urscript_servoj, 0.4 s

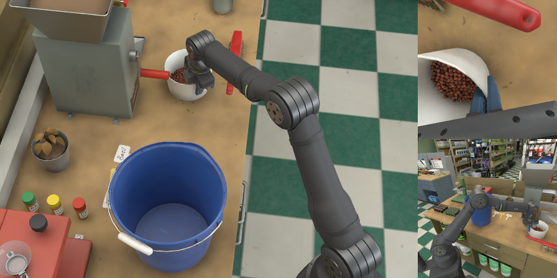R joints 4 49 58 -1 67 -84, 713 -49 950, 10 -2 -99, -98 17 -11, 3. Camera -215 653 2401, 43 -35 -83, -61 -79 2
servoj([0.0659, 0.8560, 1.0126, -0.0153, 1.1683, -1.4589])
rq_move(249)

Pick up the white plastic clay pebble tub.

servoj([0.0708, 0.8537, 0.9788, -0.0106, 1.2103, -1.4641])
rq_move(254)
